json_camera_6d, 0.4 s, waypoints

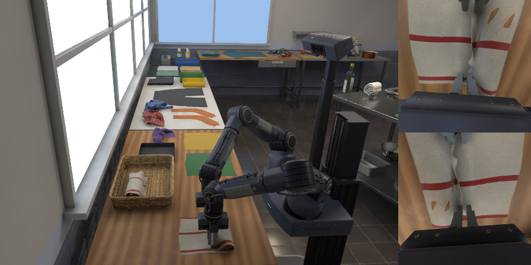R 40 365 1395, -2 92 39, -100 1 -8, 10. L 50 419 1267, -2 92 39, 100 -1 7, 10. Base. Camera 905, 2 -92 -39
{"right": {"position": [0.040, 0.365, 1.395], "rotation": [0.079, 0.393, -0.916, -0.997, 0.009, -0.082], "gripper": 0.010}, "left": {"position": [0.050, 0.419, 1.267], "rotation": [-0.068, -0.394, 0.917, 0.998, -0.011, 0.069], "gripper": 0.010}, "base": [0.000, 0.000, 0.000]}

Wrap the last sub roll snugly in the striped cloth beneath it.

{"right": {"position": [0.028, 0.367, 1.395], "rotation": [0.079, 0.394, -0.916, -0.997, 0.010, -0.082], "gripper": 0.014}, "left": {"position": [0.038, 0.421, 1.267], "rotation": [-0.068, -0.388, 0.919, 0.998, -0.007, 0.070], "gripper": 0.014}, "base": [0.000, 0.000, 0.000]}
